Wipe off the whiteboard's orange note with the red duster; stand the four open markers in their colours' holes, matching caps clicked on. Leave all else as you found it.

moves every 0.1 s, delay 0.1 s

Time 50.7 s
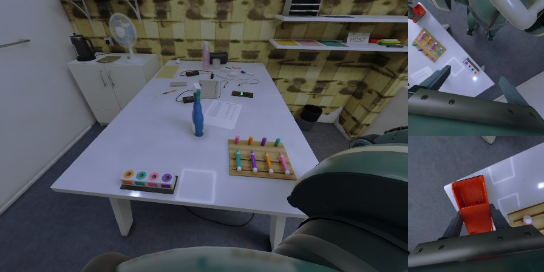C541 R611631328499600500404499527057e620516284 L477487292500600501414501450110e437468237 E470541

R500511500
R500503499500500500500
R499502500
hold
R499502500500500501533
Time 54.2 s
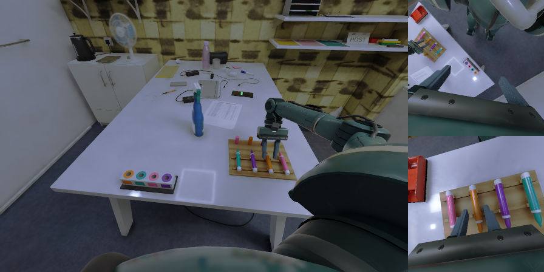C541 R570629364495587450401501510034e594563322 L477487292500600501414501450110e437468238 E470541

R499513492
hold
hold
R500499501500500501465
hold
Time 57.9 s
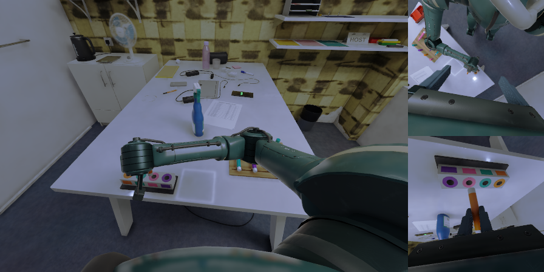C541 R448602340475574563405494469015e528576329 L477487292500600501414501450110e437468238 E470541

R449495495515496503500e458492488
R455497502515495503500
R473504516513496502500
R491510527510497501500
R500515523506498501500
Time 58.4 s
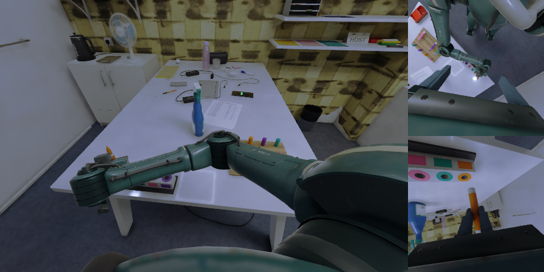C541 R426602344467552579408499462015e515573325 L477487292500600501414501450110e438468238 E470541

R502515511
R501509503501500500500
hold
hold
hold
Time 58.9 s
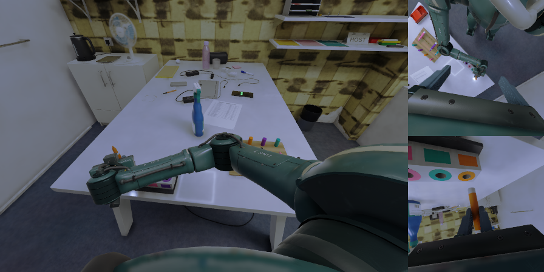C541 R427606346466550580408500461015e517575325 L477487292500600501414501450110e437468238 E470541

R503509499499500500500
R505517498498500500500e504504499
R504517498
R501512499
R500514499
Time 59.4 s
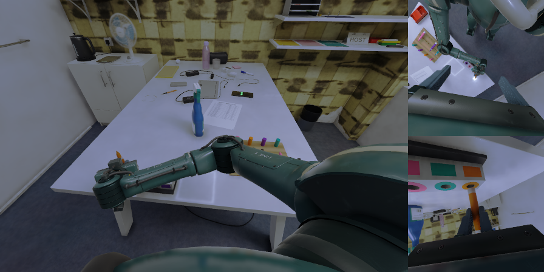C541 R428613346466551579408499461015e518577324 L477487292500600501414501450110e437468238 E470541

R500517500
R500521500
R500520499500499500500
R500514499
hold
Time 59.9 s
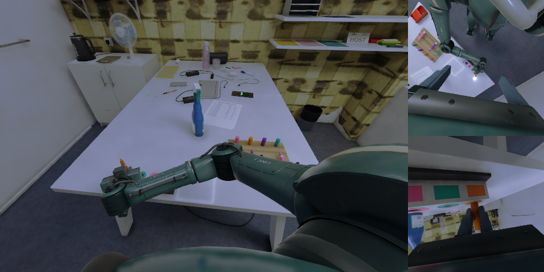C541 R428622346466551579408500461015e518581321 L477487292500600501414501450110e437468238 E470541

hold
hold
hold
R500499500500500500517
hold
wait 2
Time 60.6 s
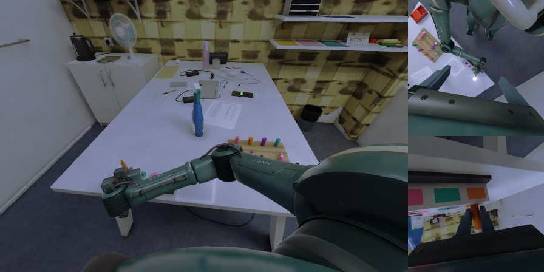C541 R428622346466551579408499460032e518581321 L477487292500600501414501450110e437468238 E470541

hold
hold
hold
hold
hold
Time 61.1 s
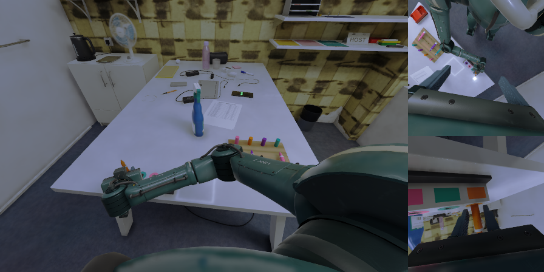C541 R428622346466551579408499460032e518581321 L477487292500600501414501450110e437468238 E470541

R507486485499501500500e501496504
R514472472498502500500
R521464475497503499500
R528466488495504499500
R538479505493505499500e526493515
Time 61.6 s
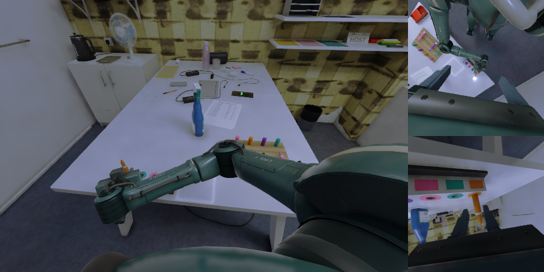C541 R435610337468554578407499463032e522579325 L477487292500600501414501450110e437468238 E470541

R546492517492506498500e537494517
R549499523492506498500e544496515
R550502524493506499503e547497511
R549503524493506499500e548495508
R549503524493505498500e548492506
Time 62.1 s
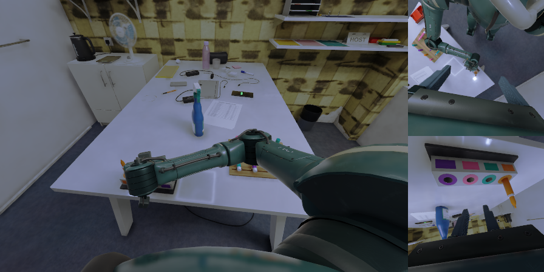C541 R462607347478566572404496474035e545576332 L477487292500600501414501450110e437468238 E470541

R549503524493505498500e548490504
R549503523493506499500
R549502524492506499500
R548502523492505499500
R548503523493505498503e543481494
